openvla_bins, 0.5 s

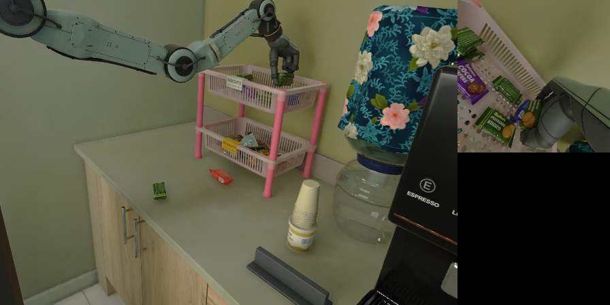R 204 -268 1207, 9 97 23, 71 -22 66, 43, tips 20 14 148, 19 97 150, 8 54 76, -14 52 68. Base. Camera 632, 8 -91 -40

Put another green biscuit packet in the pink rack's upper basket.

127 147 138 128 128 128 62 128 128 128 128 128 128 128 128 128 128 128 128 128 128 128
